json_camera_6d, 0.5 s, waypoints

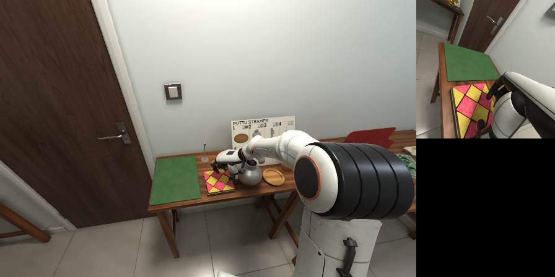R 85 205 830, -2 80 60, -81 -36 46, 37, tips 21 26 163, 22 106 165, 9 63 95, -14 59 82, -32 58 75. Camera 1522, 0 -81 -59
{"arm": {"position": [0.085, 0.205, 0.830], "rotation": [-0.587, 0.478, -0.654, -0.810, -0.363, 0.461], "gripper": 0.037, "thumb": [0.021, 0.026, 0.163], "index": [0.022, 0.106, 0.165], "middle": [0.009, 0.063, 0.095], "ring": [-0.014, 0.059, 0.082], "little": [-0.032, 0.058, 0.075]}}

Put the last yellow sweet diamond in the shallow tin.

{"arm": {"position": [0.036, 0.139, 0.748], "rotation": [-0.728, 0.404, -0.553, -0.685, -0.435, 0.584], "gripper": 0.058, "thumb": [0.023, 0.012, 0.176], "index": [0.021, 0.121, 0.178], "middle": [0.009, 0.062, 0.105], "ring": [-0.014, 0.058, 0.090], "little": [-0.030, 0.057, 0.081]}}
